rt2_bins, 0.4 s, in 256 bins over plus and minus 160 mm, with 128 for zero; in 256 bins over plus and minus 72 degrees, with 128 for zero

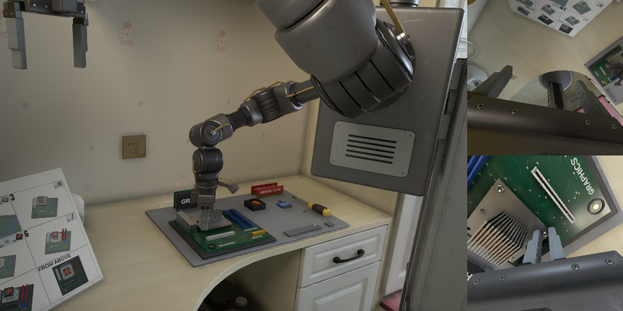R 508 -184 813, 0 0 -100, -47 88 0, 14. L 556 309 1307, 0 0 -100, 0 -100 0, 110. Base. Camera 9 787 1351, 38 -88 -27, -91 -41 7

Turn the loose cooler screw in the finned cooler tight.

0 128 128 128 128 129 220 223 128 128 128 128 128 128 0 128 128 128
